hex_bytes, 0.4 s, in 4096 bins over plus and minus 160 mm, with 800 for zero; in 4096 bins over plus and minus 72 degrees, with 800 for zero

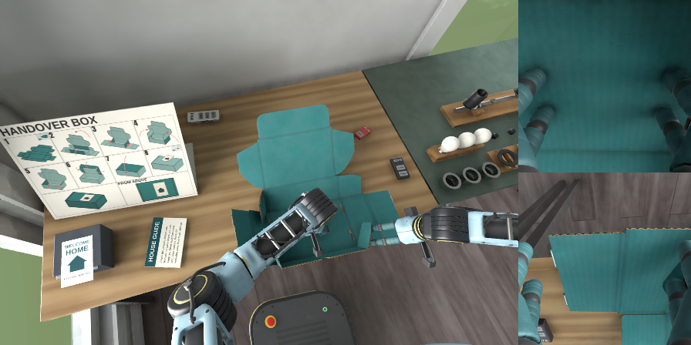R 394 779 185, -3 98 18, -98 0 -21, 112, tips 19 -66 131, 19 66 131, -19 65 132, -19 -66 131. L 140 812 191, 0 100 0, -98 0 -21, 94, tips 18 55 131, 19 -56 131, -19 -55 131, -19 55 131. Base. Camera 1607, 2 91 42, 100 -2 0

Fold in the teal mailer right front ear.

7A1A697E87FB83B8020008008008008008008008008008008008008007FB80080280080080030F8008008008008197F4800800800800800800800800800
